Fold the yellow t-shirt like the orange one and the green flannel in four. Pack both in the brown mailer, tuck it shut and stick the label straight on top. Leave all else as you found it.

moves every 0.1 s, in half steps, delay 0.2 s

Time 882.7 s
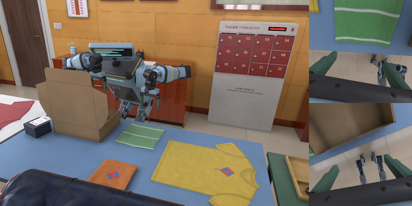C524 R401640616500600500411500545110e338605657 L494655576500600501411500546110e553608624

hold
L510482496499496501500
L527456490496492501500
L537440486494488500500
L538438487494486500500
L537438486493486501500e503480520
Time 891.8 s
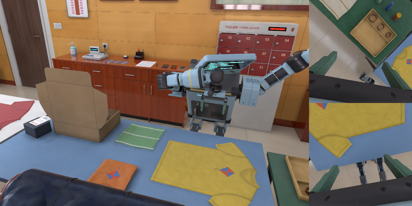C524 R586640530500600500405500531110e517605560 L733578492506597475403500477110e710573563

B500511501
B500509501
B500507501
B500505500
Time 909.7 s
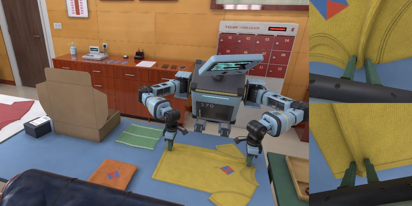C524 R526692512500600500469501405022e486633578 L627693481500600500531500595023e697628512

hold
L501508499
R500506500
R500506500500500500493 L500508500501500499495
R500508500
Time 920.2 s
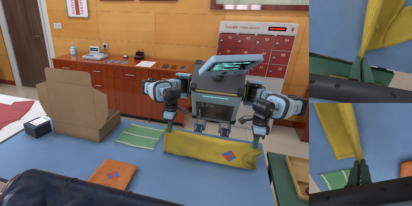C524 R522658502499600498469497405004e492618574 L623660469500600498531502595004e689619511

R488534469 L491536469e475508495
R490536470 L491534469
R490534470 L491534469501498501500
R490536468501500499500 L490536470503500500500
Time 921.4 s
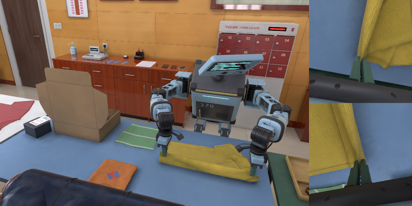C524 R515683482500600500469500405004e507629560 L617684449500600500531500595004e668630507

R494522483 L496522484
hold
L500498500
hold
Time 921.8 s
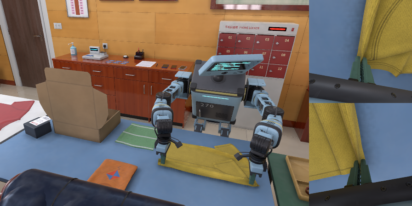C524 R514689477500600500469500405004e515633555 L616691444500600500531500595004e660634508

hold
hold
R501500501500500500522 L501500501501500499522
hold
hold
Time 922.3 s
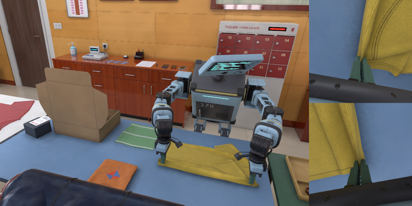C524 R514689477500600499469500405004e514633555 L615691444500600500531500595004e660634508

hold
R499498499501500501504 L499498499500500500504
R499490496 L497492494
R497482492500500500500 L497482492
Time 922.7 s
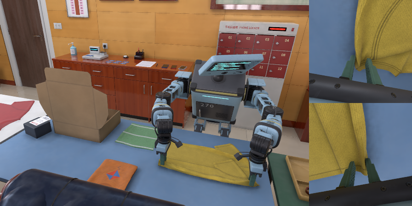C524 R514689477500600499469499405026e514633555 L616691445501600500531499595026e659634508

R497472486 L496470487
R497460486 L496460487
R499446493 L496446493
R499444499 L499446499
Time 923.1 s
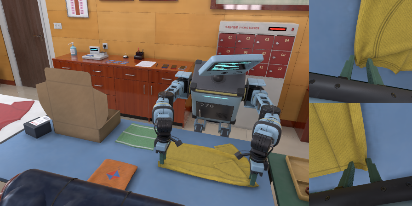C524 R513685476500600500469500405030e520631553 L615687443501600500531499595030e654632509

R499468501 L500466500
R500492500500500500500
hold
hold
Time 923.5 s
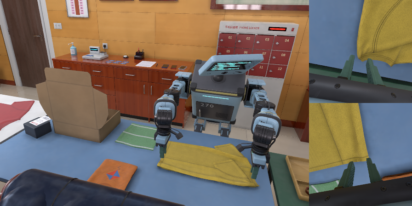C524 R513675475500600500469500405030e526626551 L615677442501600500531499595030e648627511

R501486510500500500503 L504484510499500501503
R503472523 L509468520
R503464528500500500503 L513460524500498500503e565476494
R504462532e446474529 L513458530e558472498
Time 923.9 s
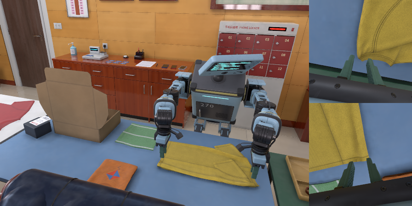C524 R513673476500600500469500405033e518625554 L615675443500600500531500595033e656626509

R506456540500500500503 L519450538501500501504
R507452547 L521448544
R509454551501500499503 L522450547
R510460549 L520456548
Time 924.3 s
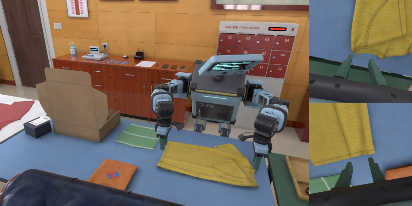C524 R514665482499600500469499405039e509621559 L618666449500600500531500595040e666621508

R512464551 L520462551500500500504
R513464552 L520464554
R513466555500500500504 L520464556e550482512
R515468556e468482536 L522468558e548482514
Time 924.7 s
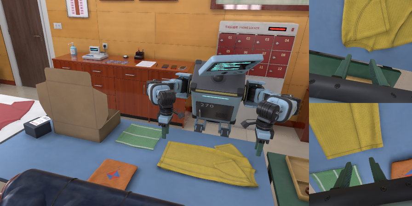C524 R517656494500600500469500405042e499617567 L623656459500600499531501595044e680617509

R515468559e469482537 L520470562501500501504e545484514
R517472562e472488534 L519472564
R519474561501500499504e475488534 L520476565
R519476561 L519478569501500499500
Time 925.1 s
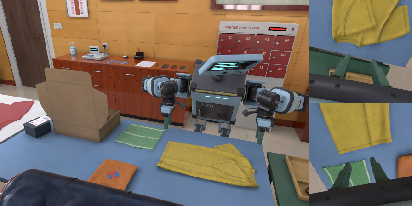C524 R520648506499600499469499405046e491614576 L627648472499600499531501595048e691614512

R520478565 L519480572
R514486548 L514488554
R506494520 L507496521501500501503
L501500501
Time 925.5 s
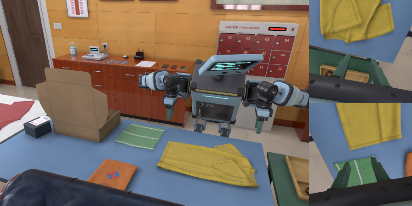C524 R524643520500600499469499405050e486612583 L632643487500600499531501595048e700612516

hold
hold
hold
hold
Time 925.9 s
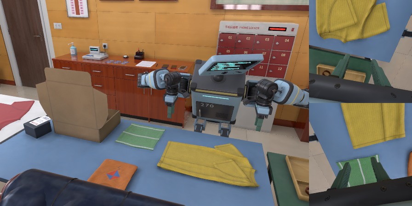C524 R525642523500600500469500405050e485612585 L633643490499600500531501595051e702612516

R501504501500500500497 L496502504500500500497
R504522504 L486516528
R507540507 L475530554
R507548507 L469536562
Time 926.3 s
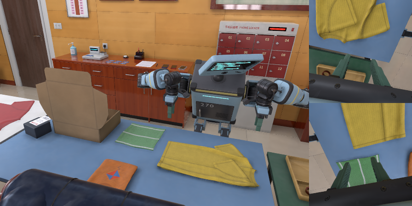C524 R525643523500600500469500405047e484613585 L632643491499600500531501595048e702612516

R506546508500500500496 L469538560501500499497
R506548508 L472540554
R506548506e493518504 L475544551500500500500e491508494
R506548506e496516501 L479546547e493506496
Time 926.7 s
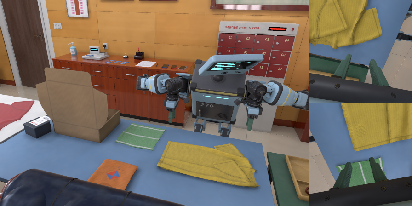C524 R527652524500600500469500405043e483616585 L627650503500600500531500595045e701614515

R506546506500500500496e494516503 L480546543500500500496
R504548504 L480546537
R503548503 L482548533
R503548503 L487552527
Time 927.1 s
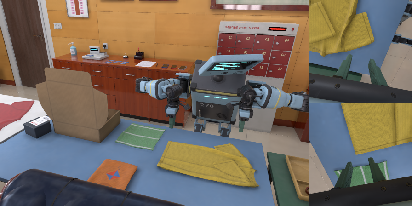C524 R528663526500600500469500405039e481621586 L622660514500600499531501595041e698616514

R503548503500500500495 L490552521501500501496
R501548501 L492552517
R500548500 L494552511
R500548500e499516501 L496554504e497524494
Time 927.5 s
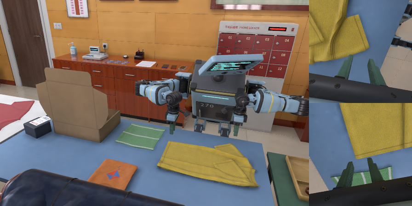C524 R529674526500600500469500405034e480626587 L619671520500600500531500595037e696621512

R500548500e497512503 L499558501e497520497
R500546500 L500560500e497530497
R500544500 L499558499e497532497
R499528501 L499538499
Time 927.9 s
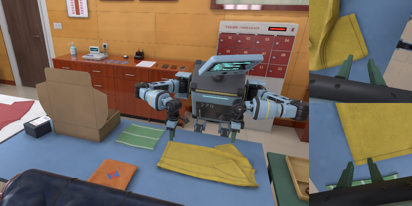C524 R529686526500600500469500405034e480631587 L618685522500600500531500595037e694628511

R500508500
hold
hold
hold
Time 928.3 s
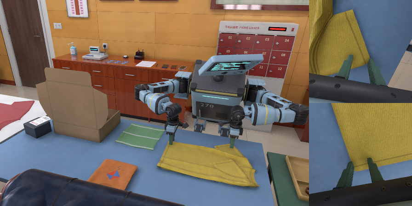C524 R529691527500600500469500405034e480632587 L618692522499600500531500595037e694631511

R499502499 L500502497
R500506497 L499504496
R500508497 L499506496
R499506499 L499506499
R500506500 L500506500499500499497
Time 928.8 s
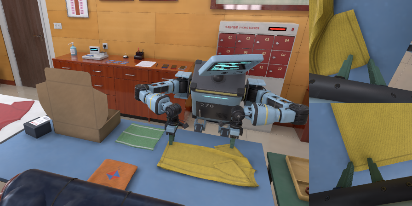C524 R529691526500600500469500405034e480633586 L617692521499600500531500595037e694631510

R500506500 L500506500499500499509
R500506500 L500508500500500500500
R500508500500500500492 L501506499500500500492
hold
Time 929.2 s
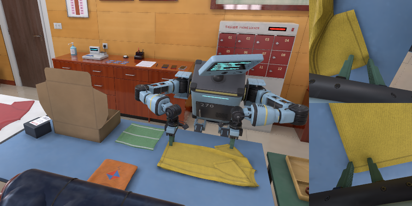C524 R528692526500600500469500405034e480633586 L617693521500600500531500595036e694632510

hold
hold
R499508501503500500495 L500506500500500500495
R499506501
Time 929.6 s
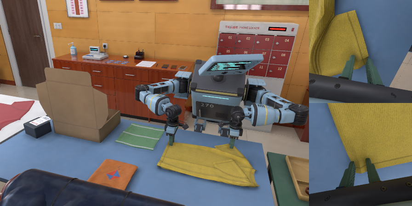C524 R528692526500600499469499405026e480633586 L617693521499600500531500595028e694632510

R500506503500500500493 L501506499500500500493
hold
R500506500501500499495 L501506501500500500494
R500508500503500500500
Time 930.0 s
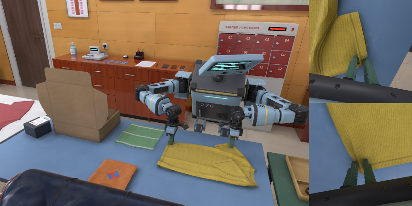C524 R528692526500600499469499405014e480633587 L617693521499600500531501595016e694632510

R500506500501500501497 L500506500501500499497
hold
L501506499500500500495
hold
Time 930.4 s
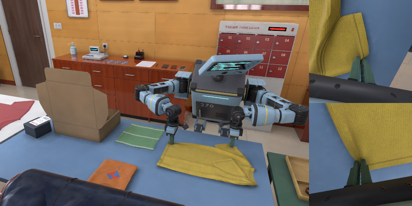C524 R528692526500600499469499405004e480633586 L617693521499600500531500595005e694632510

hold
R500508500
hold
R500506500
hold
L500508500
hold
L501506499
hold
R500508500
hold
R500506500
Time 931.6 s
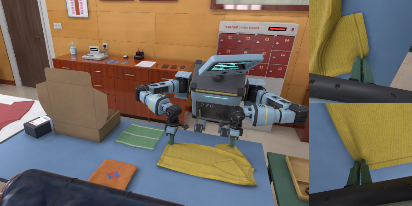C524 R529692526499600499469499405004e480633586 L617693521499600500531501595003e694632511

hold
hold
hold
hold
hold
hold
R500508500
hold
R500506500
hold
hold
hold
hold
hold
R500508500
hold
R500506500
hold
hold
hold
hold
hold
R500508500
hold
R500506500
hold
hold
hold
hold
hold
hold
R500508500
hold
R500506500
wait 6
R500508500
hold
hold
R500500500 L501486499
R499492499 L500466497
R497486497 L496454493
R499484496 L494454489
R500484494 L494454483
